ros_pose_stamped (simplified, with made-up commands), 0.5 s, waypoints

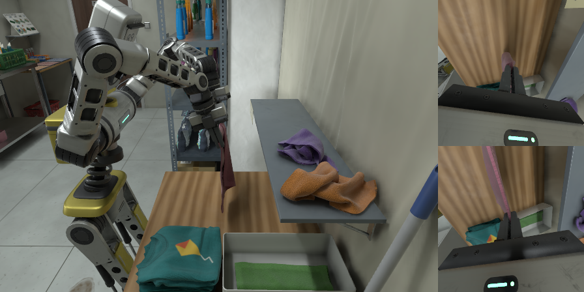R 439 -90 1147, 34 0 -94, 94 0 34, 3. L 439 116 1147, 25 -17 -95, 92 -26 29, 4. Base. Camera 462 -931 1559, -3 89 -45, 100 3 -1
right_pose: {position: {x: 0.4392, y: -0.0897, z: 1.1467}, orientation: {x: 0.696, y: 0.697, z: 0.121, w: 0.124}}
right_gripper: {position: 0.0027}
left_pose: {position: {x: 0.4387, y: 0.1162, z: 1.1474}, orientation: {x: 0.792, y: 0.592, z: 0.052, w: 0.144}}
left_gripper: {position: 0.0039}
base: {forward: 0.0000, left: 0.0000, turn_left: 0.000}

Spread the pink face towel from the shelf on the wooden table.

right_pose: {position: {x: 0.4393, y: -0.0898, z: 1.1469}, orientation: {x: 0.695, y: 0.698, z: 0.124, w: 0.122}}
right_gripper: {position: 0.0001}
left_pose: {position: {x: 0.4387, y: 0.1168, z: 1.1483}, orientation: {x: 0.792, y: 0.590, z: 0.052, w: 0.145}}
left_gripper: {position: 0.0020}
